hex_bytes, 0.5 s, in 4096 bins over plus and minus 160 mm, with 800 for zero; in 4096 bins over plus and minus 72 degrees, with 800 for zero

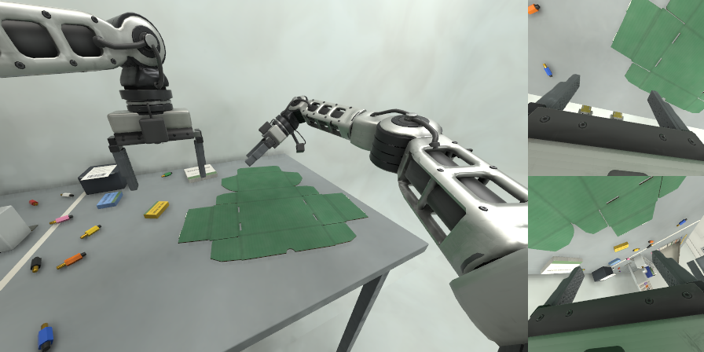R -43 195 516, -73 66 -19, 7 -20 -98, 110. L -183 154 306, 0 100 0, 91 0 42, 110. Base. Head -25 27. Camera 358, 0 45 89, 100 0 0

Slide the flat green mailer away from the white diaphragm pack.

A2674559788FAA66F3000800800800800800800000800800800800800
